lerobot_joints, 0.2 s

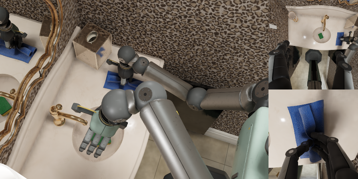R joints 32 6 8 73 3 -106 75, 632 -343 909, 0 1 -100, 3 -100 -1, 3, tips 0 -10 145, 23 3 145, 0 10 147, -23 1 145. L joints 153 6 -128 76 -74 53 -119, 578 81 1426, 26 -1 -97, 0 -100 0, 126, tips 0 76 145, 23 -74 147, 0 -74 147, -23 -74 147. Torso joints 836. Camera 423 346 2349, 10 -41 -91, -95 -31 4
{"right_j1.pos": 32.5, "right_j2.pos": 6.0, "right_j3.pos": 8.5, "right_j4.pos": 72.7, "right_j5.pos": 3.3, "right_j6.pos": -105.7, "right_j7.pos": 74.7, "right_grip.pos": 2, "right_thumb_x.pos": 0.0, "right_thumb_y.pos": -10.2, "right_thumb_z.pos": 144.7, "right_index_x.pos": 23.0, "right_index_y.pos": 2.7, "right_index_z.pos": 145.2, "right_middle_x.pos": 0.0, "right_middle_y.pos": 10.2, "right_middle_z.pos": 147.0, "right_ring_x.pos": -23.0, "right_ring_y.pos": 1.1, "right_ring_z.pos": 145.4, "left_j1.pos": 152.6, "left_j2.pos": 6.2, "left_j3.pos": -128.0, "left_j4.pos": 75.9, "left_j5.pos": -73.9, "left_j6.pos": 53.0, "left_j7.pos": -119.1, "left_grip.pos": 100, "left_thumb_x.pos": 0.0, "left_thumb_y.pos": 75.7, "left_thumb_z.pos": 144.9, "left_index_x.pos": 23.0, "left_index_y.pos": -74.0, "left_index_z.pos": 146.6, "left_middle_x.pos": 0.0, "left_middle_y.pos": -74.0, "left_middle_z.pos": 146.6, "left_ring_x.pos": -23.0, "left_ring_y.pos": -74.0, "left_ring_z.pos": 146.5, "t1.pos": 836.4}

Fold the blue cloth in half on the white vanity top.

{"right_j1.pos": 32.5, "right_j2.pos": 6.0, "right_j3.pos": 8.6, "right_j4.pos": 72.7, "right_j5.pos": 3.3, "right_j6.pos": -105.7, "right_j7.pos": 74.6, "right_grip.pos": 10, "right_thumb_x.pos": 0.0, "right_thumb_y.pos": -16.1, "right_thumb_z.pos": 144.8, "right_index_x.pos": 23.0, "right_index_y.pos": 14.7, "right_index_z.pos": 146.2, "right_middle_x.pos": 0.0, "right_middle_y.pos": 15.2, "right_middle_z.pos": 146.0, "right_ring_x.pos": -23.0, "right_ring_y.pos": 14.4, "right_ring_z.pos": 146.8, "left_j1.pos": 152.6, "left_j2.pos": 6.2, "left_j3.pos": -127.9, "left_j4.pos": 75.9, "left_j5.pos": -73.9, "left_j6.pos": 53.0, "left_j7.pos": -119.1, "left_grip.pos": 100, "left_thumb_x.pos": 0.0, "left_thumb_y.pos": 75.7, "left_thumb_z.pos": 144.9, "left_index_x.pos": 23.0, "left_index_y.pos": -74.0, "left_index_z.pos": 146.6, "left_middle_x.pos": 0.0, "left_middle_y.pos": -74.0, "left_middle_z.pos": 146.5, "left_ring_x.pos": -23.0, "left_ring_y.pos": -74.0, "left_ring_z.pos": 146.5, "t1.pos": 836.4}
